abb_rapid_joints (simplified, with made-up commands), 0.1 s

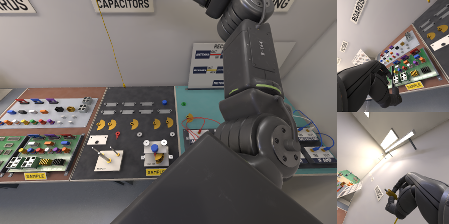R joints 119 52 -97 80 119 -23 -13, 665 -200 1403, 63 44 -64, 53 37 77, 1, tips 15 28 90, 16 47 91, 6 38 53, -9 36 47, -18 35 43. L joints 73 74 -73 123 57 -67 35, 497 290 1054, 5 16 -99, -97 26 -1, 12, tips 14 -22 90, 14 -57 92, 5 -36 62, -8 -34 55, -18 -33 49. Torso joints 782. Base. Head -42 53. Camera 109 -49 1443, 44 -40 -80, -67 -74 0
T_ROB_R: MoveAbsJ [119.2,52.0,-96.7,80.2,119.2,-22.6,-13.2], v10, fine, tool0;
T_ROB_R: g_MoveTo 1.0;
T_ROB_R: Set_thumb [14.7,28.5,89.7];
T_ROB_R: Set_index [15.6,46.5,91.1];
T_ROB_R: Set_middle [5.6,37.6,52.5];
T_ROB_R: Set_ring [-8.6,36.4,47.1];
T_ROB_R: Set_little [-18.3,34.9,42.8];
T_ROB_L: MoveAbsJ [73.2,73.7,-73.3,123.0,57.2,-67.0,35.4], v10, fine, tool0;
T_ROB_L: g_MoveTo 12.0;
T_ROB_L: Set_thumb [14.4,-22.1,90.1];
T_ROB_L: Set_index [14.2,-57.0,91.8];
T_ROB_L: Set_middle [4.9,-36.4,62.2];
T_ROB_L: Set_ring [-8.4,-33.6,55.3];
T_ROB_L: Set_little [-18.1,-33.2,49.5];
Set_torso [781.8];
Set_base [0.0,0.0,0.0];
Set_head [-42.0,53.1];

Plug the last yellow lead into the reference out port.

T_ROB_R: MoveAbsJ [120.4,49.6,-99.1,80.1,116.9,-20.5,-9.3], v100, fine, tool0;
T_ROB_R: g_MoveTo 0.3;
T_ROB_R: Set_thumb [16.9,41.7,83.7];
T_ROB_R: Set_index [18.6,34.1,82.7];
T_ROB_R: Set_middle [5.6,37.3,52.6];
T_ROB_R: Set_ring [-9.0,35.9,46.6];
T_ROB_R: Set_little [-17.9,34.7,43.0];
T_ROB_L: g_MoveTo 12.6;
T_ROB_L: Set_thumb [14.4,-22.0,90.1];
T_ROB_L: Set_index [14.1,-56.9,91.8];
T_ROB_L: Set_middle [4.9,-36.3,62.2];
T_ROB_L: Set_ring [-8.4,-33.6,55.7];
T_ROB_L: Set_little [-17.5,-33.2,49.0];
